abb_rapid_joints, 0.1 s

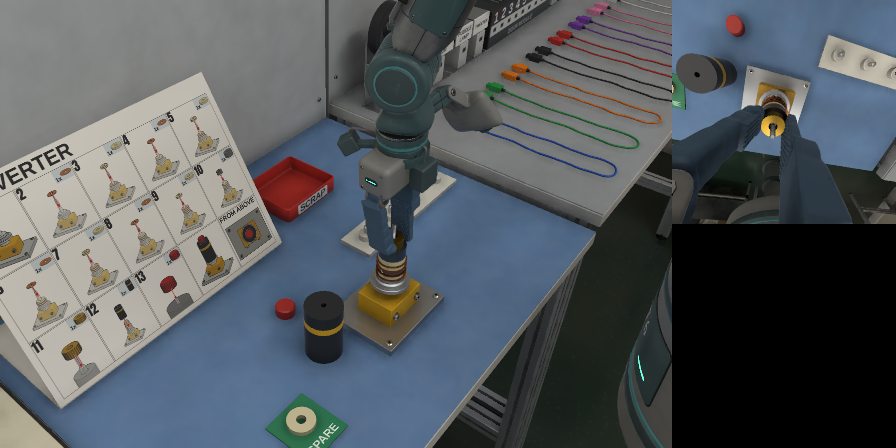R joints 7 40 117 -9 24 -157, 495 -71 145, -3 -6 -100, -36 -93 7, 26. Torso joints 337. Base. Camera 334 632 748, 26 -73 -64, -94 -34 1
MoveAbsJ [6.7,40.4,117.2,-9.2,23.8,-157.2], vmax, fine, tool0;
g_MoveTo 26.2;
Set_torso [336.6];
Set_base [0.0,0.0,0.0];

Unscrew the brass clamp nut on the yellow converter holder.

MoveAbsJ [6.6,40.2,117.7,-10.6,22.3,-164.4], vmax, fine, tool0;
g_MoveTo 15.8;
Set_base [0.2,-0.1,0.0];
